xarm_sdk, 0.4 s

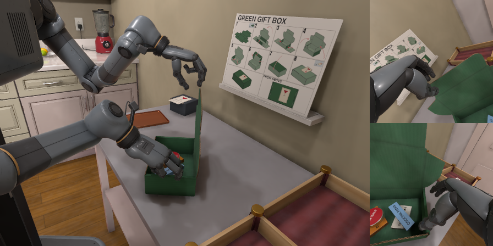R 516 -61 113, 20 36 -91, 88 -48 0, 84, tips 17 -4 124, 28 97 124, 6 97 125, -13 40 67. L 595 116 316, 34 -1 -94, -94 3 -34, 26, tips 17 -25 124, 25 -68 125, 6 -68 125, -13 -40 66. Base. Camera 559 -601 529, 2 89 -45, 100 0 4
right.set_servo_cartesian([516.5, -61.5, 113.2, -179.9, -24.4, 61.3])
right.set_gripper_position(747)
right.move_thumb(17.0, -3.7, 123.9)
right.move_index(28.2, 97.0, 124.4)
right.move_middle(5.6, 97.3, 124.7)
right.move_ring(-13.1, 40.5, 67.0)
left.set_servo_cartesian([594.8, 116.4, 315.8, -160.1, 0.1, -91.5])
left.set_gripper_position(230)
left.move_thumb(16.6, -25.2, 123.8)
left.move_index(25.4, -67.7, 124.7)
left.move_middle(5.6, -67.6, 124.5)
left.move_ring(-13.1, -40.0, 66.4)
base.move(0.0, 0.0, 0.0)

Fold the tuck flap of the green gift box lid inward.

right.set_servo_cartesian([516.5, -61.4, 113.3, -179.9, -24.4, 61.3])
right.set_gripper_position(743)
right.move_thumb(17.1, -4.0, 123.3)
right.move_index(28.1, 96.4, 124.3)
right.move_middle(5.6, 97.5, 124.9)
right.move_ring(-13.1, 40.4, 67.1)
left.set_servo_cartesian([612.2, 116.3, 316.7, -159.8, 0.0, -91.5])
left.set_gripper_position(226)
left.move_thumb(16.6, -25.2, 123.9)
left.move_index(25.5, -67.6, 124.7)
left.move_middle(5.6, -67.5, 124.5)
left.move_ring(-13.3, -40.2, 65.7)
